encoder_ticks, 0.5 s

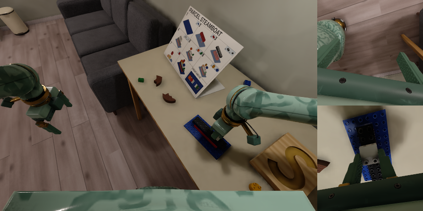R joints 68 58 -88 128 94 -99 65, 343 -230 81, -1 -1 -100, -61 79 0, 30. L joints 70 74 -81 115 103 -93 -20, 396 374 112, 1 1 -100, 100 1 1, 110. Torso joints 336. Base. Head 0 56. Camera 138 0 580, 56 0 -83, 0 -100 0
2821,2703,1045,3504,3120,919,2784,30,2842,2895,1131,3352,3225,992,1815,110,336,0,0,2048,2048,2686

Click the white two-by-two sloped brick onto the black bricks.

2808,2698,1042,3491,3102,931,2780,1,2842,2896,1131,3352,3225,992,1815,110,336,0,0,2048,2048,2686
